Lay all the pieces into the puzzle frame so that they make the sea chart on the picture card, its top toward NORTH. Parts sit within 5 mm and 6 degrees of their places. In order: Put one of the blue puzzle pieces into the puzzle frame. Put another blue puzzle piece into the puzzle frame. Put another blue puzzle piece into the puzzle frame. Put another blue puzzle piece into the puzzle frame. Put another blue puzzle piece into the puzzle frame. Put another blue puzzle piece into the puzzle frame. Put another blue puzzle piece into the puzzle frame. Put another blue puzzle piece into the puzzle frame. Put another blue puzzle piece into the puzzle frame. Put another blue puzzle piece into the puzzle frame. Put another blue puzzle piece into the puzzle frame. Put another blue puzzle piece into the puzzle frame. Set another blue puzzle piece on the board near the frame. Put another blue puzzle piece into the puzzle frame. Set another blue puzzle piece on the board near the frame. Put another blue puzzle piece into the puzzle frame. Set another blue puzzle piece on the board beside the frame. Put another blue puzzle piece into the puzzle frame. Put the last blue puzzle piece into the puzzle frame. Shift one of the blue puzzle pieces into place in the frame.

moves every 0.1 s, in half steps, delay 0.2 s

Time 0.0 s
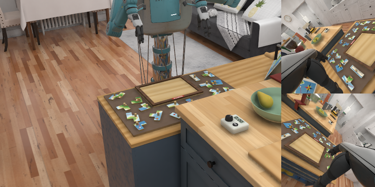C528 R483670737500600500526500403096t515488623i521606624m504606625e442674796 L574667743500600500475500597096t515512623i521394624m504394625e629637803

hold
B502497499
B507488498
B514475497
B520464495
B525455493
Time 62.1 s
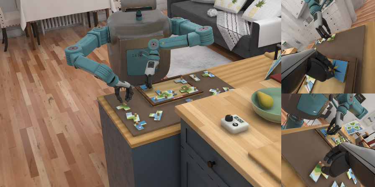C528 R461724655500600500585500553017t515530624i524563625m506563625e396674692 L495726698499600501522499598004t515465624i525445625m506447626e574666719

R500522502t500502500i500498500m500498500 L496506502t499496499m500502499
R500514500t500504500i500496500m500496500 L498504500t500499500i500501500m500501500
Lt500501500i500499500m500499500
Rt500503500i500496500m500496500 Lt500501500i500498500m500498500
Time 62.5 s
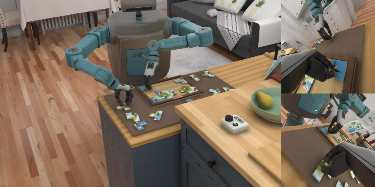C528 R460729655500600500585500553017t515531624i524563625m506562625e396676692 L494728698499600501522499598004t515465625i524445625m506447626e573667719

Rt500503500i500496500m500496500 Lt500502500i500497500m500497500
Ri500496500m500496500 Lt500502500i500497500m500497500
Rt500503500i500496500m500498500 Lt500506500i500494500m500492500
Rt500498500i500495500m500501500 Lt500507500i500494500m500489500
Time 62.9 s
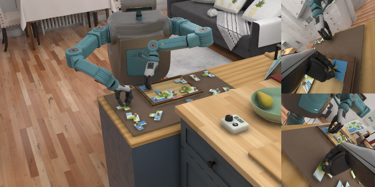C528 R460730655500600500585500553009t515534624i524558625m506558625e396677692 L494728698499600501522499598006t515466625i525444625m506446625e573667719

Rt500501500i500499500m500499500 Lt500507500m500493500
Rt500504499m500498499 Li499498500
R500498500 L500498500t501503499m500501500
R500490500t500505499i500499499m500497499e498488500 L500490500t501501499
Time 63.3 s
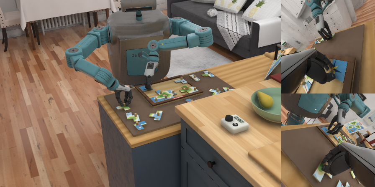C528 R460730655500600500585500553007t515534624i524554626m506557625e396677692 L494728698499600501522499598019t515472625i525438625m506437625e573667719

R500480500t500504499 L500480500t500498500
R500470500 L500472500t500495501
R504460502 L504468500500502500500
R517460509500510500500 L518476497500510500500t500497500e529480516
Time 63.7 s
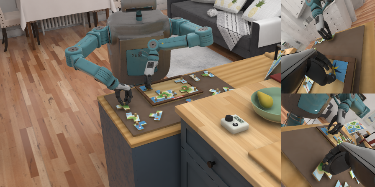C528 R460728655500600500585500553005t515536624i524555625m507556625e396675692 L494726698499600501522499598023t516474624i524437625m506437625e573666719

R537464519500522500500 L539486493500522500500e558486533
R569478536500542500500 L573496488500542500500e597500564
R597490548500558500500 L602500484500558500500e621504594
R604496552500562500500 L612500483500562500500e612498605
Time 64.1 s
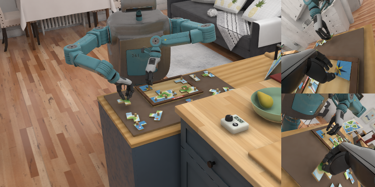C528 R464720657500600500589500546005t515536624i524555625m507556625e395671693 L498721697499600501529499596018t516470624i524437625m506437625e579663722

R598498550500560498500 L604500482500558500500e581492593
R593500547500556498500e535446493 L596500483500556500500e558498577
R591500547500554498500e553432492 L594500483500554500500
R591498545500554498500 L596498483498554500500
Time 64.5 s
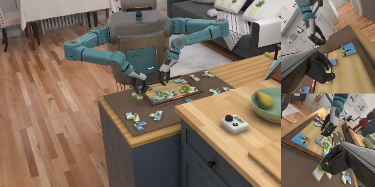C528 R484719667499600500600501506005t515536624i524555625m507556625e396666693 L519721694500600501565499576018t516470624i524437625m506437625e601662741

R589500547500554498500e581454492 L594500483498554500500e520518532
R591502547500556500500e589490487 L594502483500556500500
R597500548500560500500e607506488 L600500484500560500500
R606500553500566498500e634498501 L610500483500566500500
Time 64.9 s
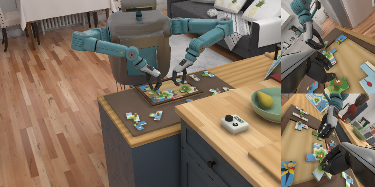C528 R503719676499600500595501468005t515536624i524555625m507556625e410653691 L539721690500600501589500546018t516470624i524437625m506437625e608665752

R608498555498566498500e651488518 L616500481498570498500
R602498550498562498500e646506528 L618500481498570498500
R581506540498550500500e616536525 L614500481500568498500
R554518528500534500500e577552516 L606502482500562498500
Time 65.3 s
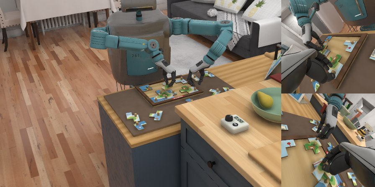C528 R524719687499600500571501430005t515536624i524555625m507556625e436652691 L562721686499600500600501502018t515470624i524437625m506437625e607669750

R527526516500518500500e542550507 L583504485500550496500
R510526505e516536501 L553508490500534496500
R502520500e502528498 L526512496502520496500
R500512500e496526496 L512514499
